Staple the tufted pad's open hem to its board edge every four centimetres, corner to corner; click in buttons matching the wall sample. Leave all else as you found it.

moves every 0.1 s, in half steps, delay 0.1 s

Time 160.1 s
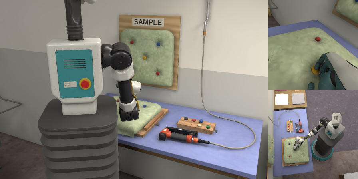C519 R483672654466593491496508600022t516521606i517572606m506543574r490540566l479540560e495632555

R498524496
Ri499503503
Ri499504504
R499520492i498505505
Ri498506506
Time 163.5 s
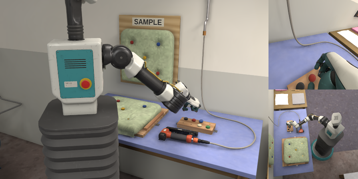C519 R597669632497594534600500509022t516521606i517573607m506543574r490540566l479540560e547611538

R501574498
R494554501
R494534501500500497500
R497524498
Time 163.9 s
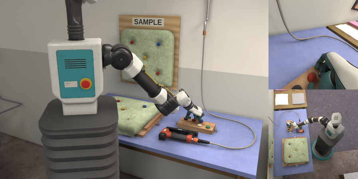C519 R599682632497594534600501505022t516521606i517573607m506543574r490540566l479540560e539617543

R498512499
hold
hold
Rt501503500i501495500
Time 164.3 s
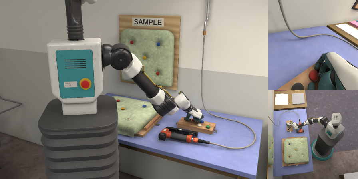C519 R599685632498594534600500505022t516521606i517573607m506543574r490540566l479540560e538618545

hold
hold
Rt500503500i500495500
Rt500503500
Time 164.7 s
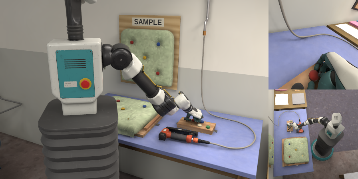C519 R599685632499594534600500505017t517523606i517568607m506543574r490540566l479540560e538618545

Ri500496500
Rt500503500i500501500
Rt499500500i500498500
Rt500502499i501496498m500500497r500500497l500500497
hold
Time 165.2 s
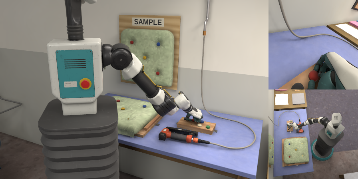C519 R599685632499594534600500505014t517526606i517565608m506543573r490540566l479540559e538618545

Rt500503499i501495498m500500497r500500497
Ri500496499m500500497r500500497l501500498
Rm500500497r500500497l501501498
Rm500500497l501501498
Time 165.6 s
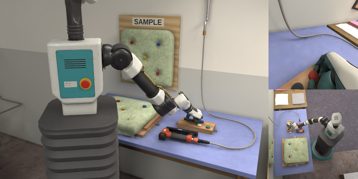C519 R599685632498594534600500505012t518527606i518564607m506543569r490540562l479540556e538618545

Rm500500497r500500497l500500498
hold
R498492499m500501498r500501498l500500498
R497482498
R497468500t499501500m500501499l500501499
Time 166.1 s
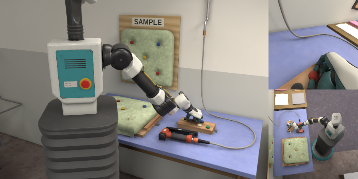C519 R599684632498594534600500505012t518527606i518564607m506544566r490540558l479540553e539618544

R496456499t499500500i500498499r499502500
R497438500m500500501r499501501l500500501
R497422498m500500502
R487410498500494500500l500499502
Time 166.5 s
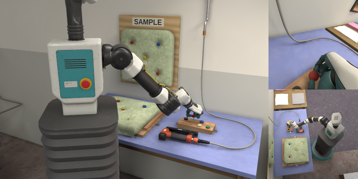C519 R599673632499594534600500505012t517527606i518564607m506544566r490541559l478541553e545613539

R464412495500484500500
R439434494500472500500
R420466493499466502500r500500501l501500500
R410492493499462502500t501502499i501496499
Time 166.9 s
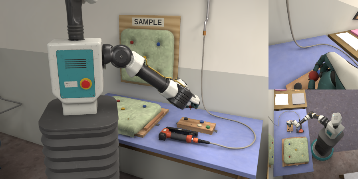C519 R588660631493594533598499521013t517527606i518564607m506544567r490541560l478540555e556601529

R408502493499460502500t501503499m500500499r500500499l501501499
R409504494502460501500r500501498
R410502493502460501500t500503499i501495499m500500498l500501498
R410502493500460500500t499502499
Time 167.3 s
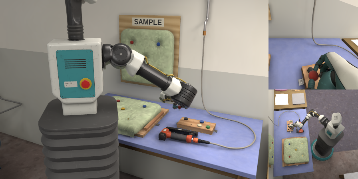C519 R570661629484594530588500547011t518528606i518564608m506544566r490542559l479541553e558598523

R410502493500460500500t499501499i500496498
R410504493499460502500i500497498
R409504494499460502500t500500499m500500501r500500501l501499501
R411504495500460500500m500500502r500499501l501499502
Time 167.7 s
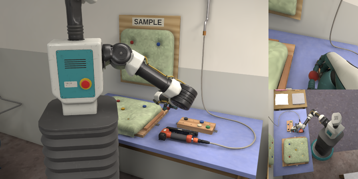C519 R551662627476594524571500570011t517528606i518564608m506544565r490542558l478541553e556601519

R409502494500460500500r500499502
R409502494500460500500m500500502
R408502496499460502500
R408504496499462502500
